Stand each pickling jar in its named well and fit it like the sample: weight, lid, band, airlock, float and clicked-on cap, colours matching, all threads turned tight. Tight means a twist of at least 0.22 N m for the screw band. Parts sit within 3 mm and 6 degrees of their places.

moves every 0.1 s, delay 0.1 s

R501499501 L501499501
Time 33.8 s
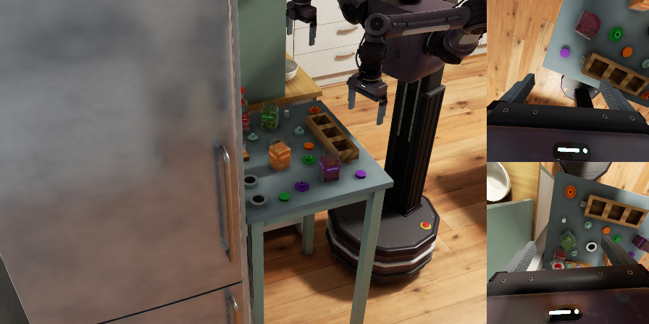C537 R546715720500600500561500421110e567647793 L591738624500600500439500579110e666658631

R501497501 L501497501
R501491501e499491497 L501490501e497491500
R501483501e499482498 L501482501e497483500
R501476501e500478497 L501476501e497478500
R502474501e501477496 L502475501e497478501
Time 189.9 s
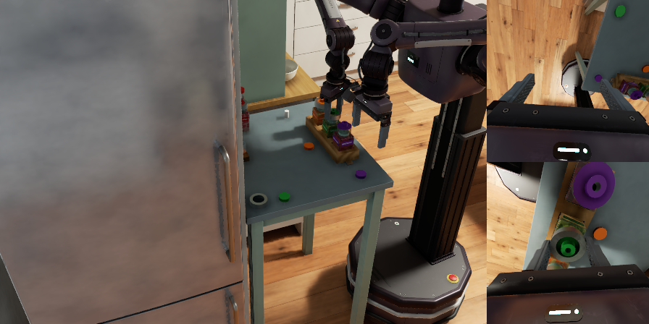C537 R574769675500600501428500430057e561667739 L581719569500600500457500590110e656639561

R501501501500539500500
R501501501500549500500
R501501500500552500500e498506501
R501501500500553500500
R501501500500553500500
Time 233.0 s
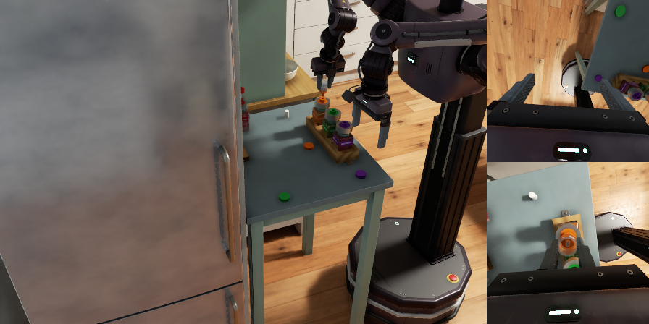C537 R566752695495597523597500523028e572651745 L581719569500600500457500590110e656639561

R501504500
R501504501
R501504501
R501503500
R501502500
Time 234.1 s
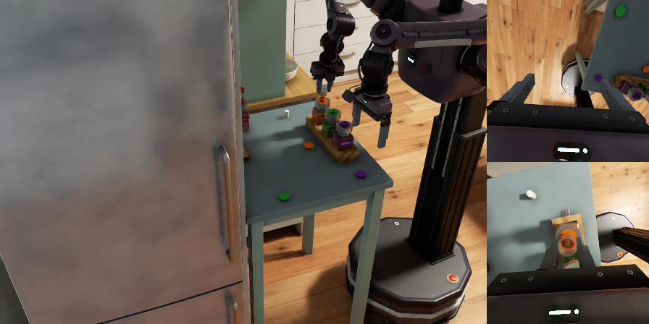C537 R566756695495597523597500523028e570653744 L581719569500600500457500590110e656639561

R501508500
R501509500
R501512501
R501513501
R501513500
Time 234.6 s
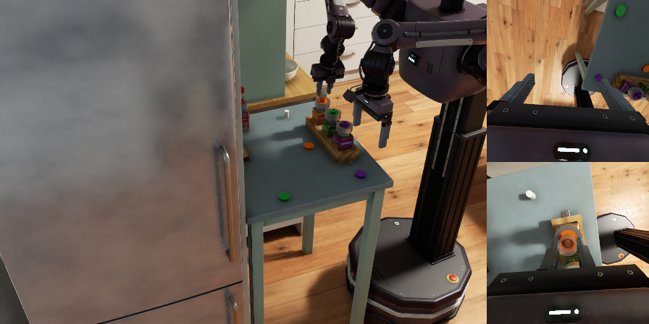C537 R566757695494597524597501523028e569654742 L582719569500600500457500590110e656639561

R501514500
R501513500
R501510500
R501506501
R501501501
R501497500
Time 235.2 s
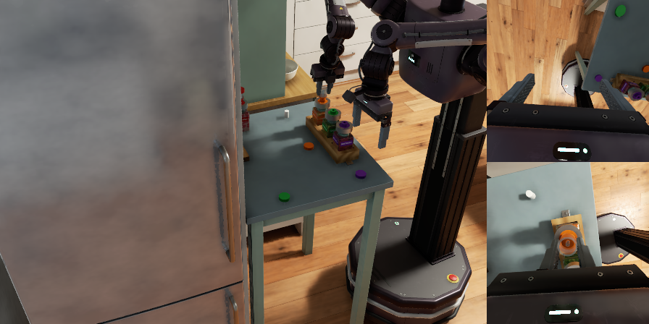C537 R566757695494597524597500523028e569654742 L582719569500600500457500590110e656639561

R502493500
R502490500e504493500
R502492500
hold
hold
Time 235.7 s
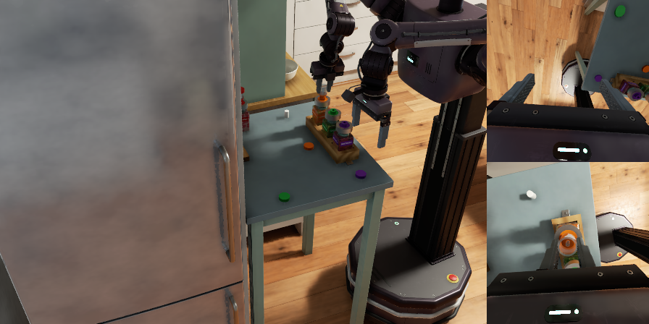C537 R566755695495597523597500523028e570652744 L581719569500600500457500590110e657639561

hold
R501501500
R501503500
R502503500
R502503500
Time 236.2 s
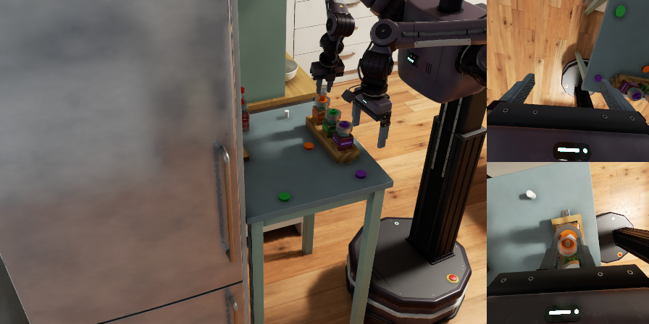C537 R566756695495597523597500523028e570653744 L581719569500600500457500590110e656639561

hold
hold
hold
R501500500500500500516
hold
hold
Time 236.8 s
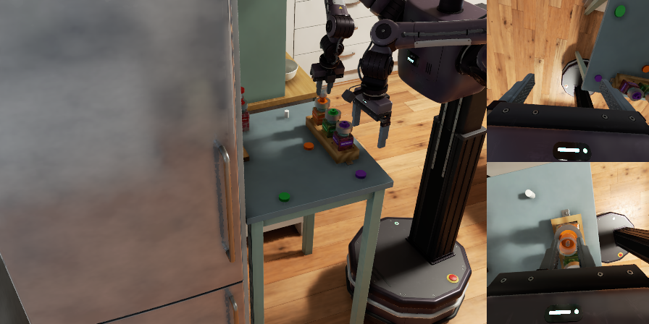C537 R566757695495597523597500523028e569653743 L581719569500600500457500590110e656639561

hold
hold
hold
hold
hold
R501488500
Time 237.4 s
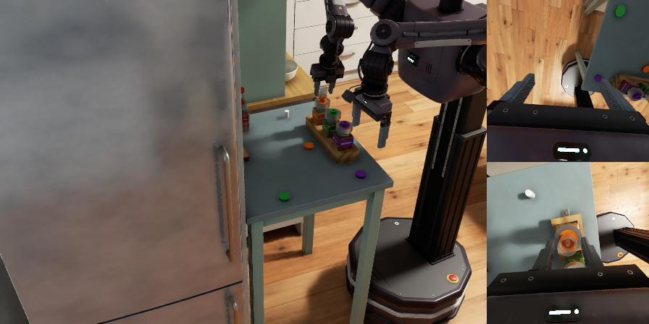C537 R566758695495597523597500523044e569653743 L581719569500600500457500590110e656639561

R501478500
R499475499500499500500
R496478498500498500500
R488484495500496500500
R478491491499494500500e500494492
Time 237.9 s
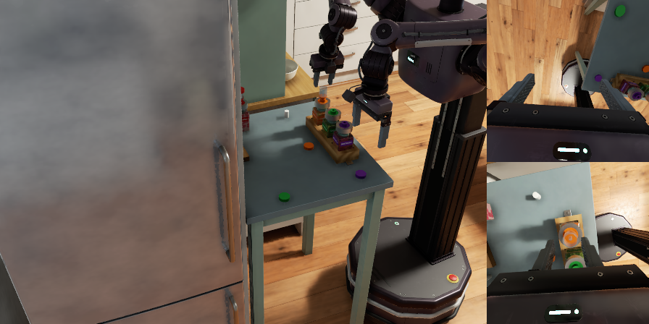C537 R565747695494597523597500526044e573650746 L582719569500600500457500590110e656639561

R464501486499489500500e494497485
R454510482498484500500e489502479
R450517480498481499500e486506476
R448520480498478499500e484510476
R449522480497476499500e481520480
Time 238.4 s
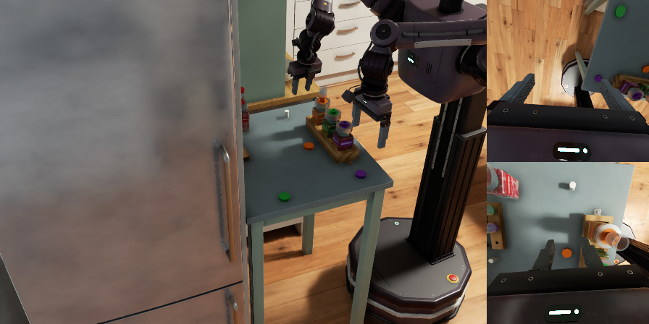C537 R545750687491598519588499547044e569650738 L581719569500600500457500590110e656639561

R450522480497475499500e479528484
R450522480498475499500e479532482
R450522480498475499500e481533479
R451523480498476499500e484532475
R451523480498478499500e486531468
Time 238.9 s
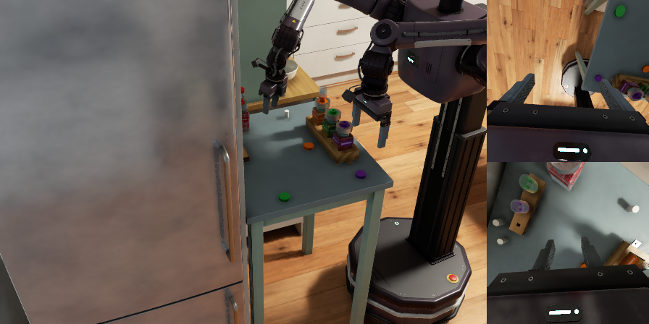C537 R513763675488599509555499584044e559664728 L581719569500600500457500590110e657639561

R451522479498481499500e488533461
R453521480499485499500e492533453
R462520484499490500500e496535452
R472517488499495500500e501533456
R485512494e503523468
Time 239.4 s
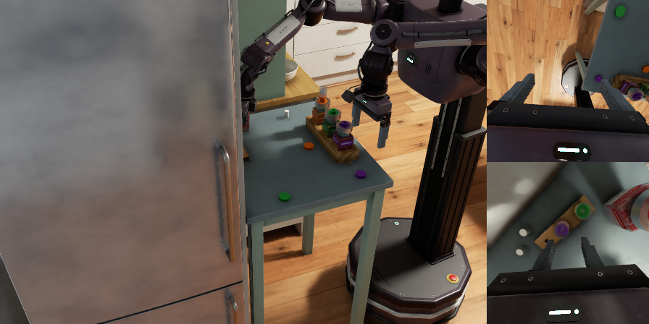C537 R489775665489599504530500595044e554680708 L581719569500600500457500590110e657639561

R495505498500499501500e501512483
R501502501
hold
R502500501
hold
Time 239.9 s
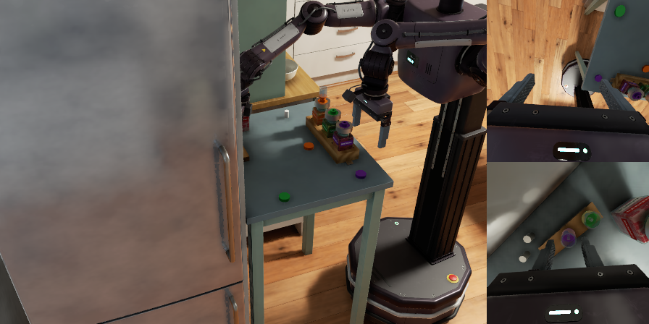C537 R486778664489599503528500596044e554686701 L582719569500600500457500590110e657639561

hold
hold
hold
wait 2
R503499502
hold
